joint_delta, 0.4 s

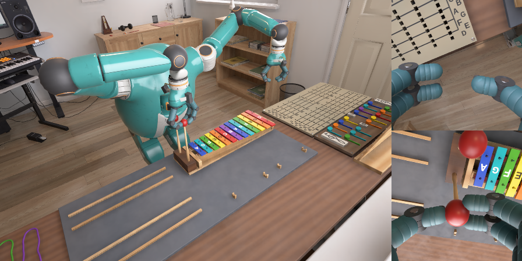R joints 144 74 -90 122 -60 85 155, 397 -138 228, -3 3 -100, -17 98 4, 14, tips 0 -18 129, 12 14 131, -12 13 131. L joints 90 131 -64 121 -66 80 -106, 338 470 172, 0 0 -100, -52 -85 1, 28, tips 0 24 129, 12 -22 131, -12 -22 130. Torso joints 356. Base. Camera 956 -511 662, -66 49 -57, 64 77 -7

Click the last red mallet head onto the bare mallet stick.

R490499496507489489504486t500512494i500489494m500489494 L500499500500500500500501t500499501i500501500m500500500 B500500500
